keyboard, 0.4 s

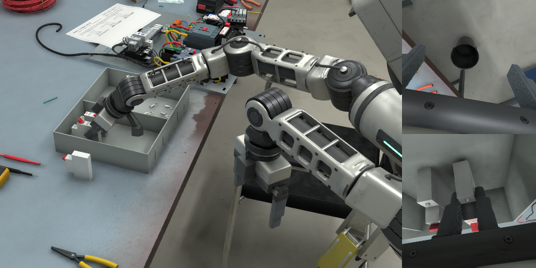R -261 1027 1276, -58 79 19, -30 0 -95, 18. L 133 789 792, 0 100 0, 48 0 -87, 110. Camera 1825, 2 63 78, 100 -4 0

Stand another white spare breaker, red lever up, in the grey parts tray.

R> a1 f6 x18
